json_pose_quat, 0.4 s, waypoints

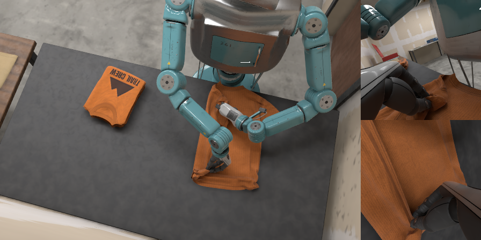R 584 -8 34, 47 -47 -75, -5 83 -56, 0, tips 15 38 126, 20 51 126, 5 49 126. L 306 -4 33, -49 -26 -83, 16 91 -38, 0, tips 14 -36 125, 20 -50 125, 4 -49 125. Base. Camera 876 -43 1528, -30 -8 -95, -21 98 -2
{"right": {"position": [0.584, -0.008, 0.034], "rotation": [0.222, -0.096, 0.930, -0.278], "gripper": 0.000, "thumb": [0.015, 0.038, 0.126], "index": [0.020, 0.051, 0.126], "middle": [0.005, 0.049, 0.126]}, "left": {"position": [0.306, -0.004, 0.033], "rotation": [0.237, -0.125, -0.949, 0.167], "gripper": 0.000, "thumb": [0.014, -0.036, 0.125], "index": [0.020, -0.050, 0.125], "middle": [0.004, -0.049, 0.125]}, "base": [0.000, 0.000, 0.000]}

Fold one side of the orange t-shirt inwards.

{"right": {"position": [0.585, -0.006, 0.032], "rotation": [0.225, -0.104, 0.928, -0.277], "thumb": [0.017, 0.060, 0.118], "index": [0.020, 0.039, 0.121], "middle": [0.005, 0.042, 0.122]}, "left": {"position": [0.305, -0.004, 0.033], "rotation": [0.238, -0.127, -0.949, 0.167], "thumb": [0.017, -0.055, 0.118], "index": [0.019, -0.037, 0.119], "middle": [0.005, -0.042, 0.122]}}
